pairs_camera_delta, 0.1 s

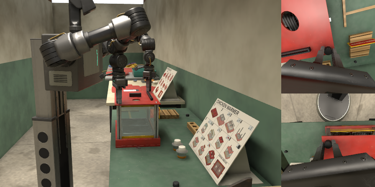R -115 37 1375, 0 98 20, -30 -19 94, 25. L 53 -30 1708, 0 98 20, 34 -18 92, 25. Base. Camera 566, 0 -98 -20

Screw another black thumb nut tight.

R: position x=+0 y=+0 z=+0 rotation rx=-0.1 ry=+26.5 rz=+5.3 grip=-25 | L: position x=+0 y=+0 z=+0 rotation rx=-0.1 ry=+26.5 rz=+5.3 grip=-25 | base forward=+0 left=+0 turn_left=+0.0
